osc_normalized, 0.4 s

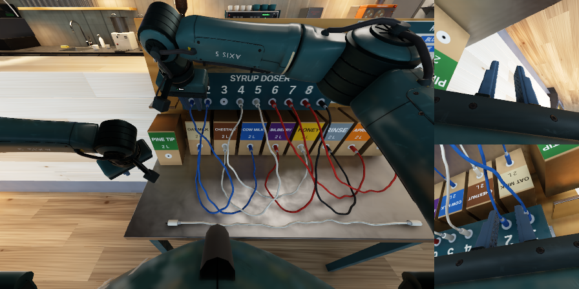R 514 71 1104, 52 -8 -85, 15 99 0, 26. L 404 266 945, 36 35 -86, -71 70 -1, 26. Base. Head 0 41. Camera 113 0 1302, 75 0 -66, 0 -100 0

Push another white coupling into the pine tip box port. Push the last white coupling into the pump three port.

[-0.440, -0.387, -0.071, 0.008, 0.005, -0.327, 0.53, -0.098, -0.085, -0.064, -0.001, -0.002, 0.168, 0.54, 0.000, 0.000, 0.000, 0.000, 0.000]
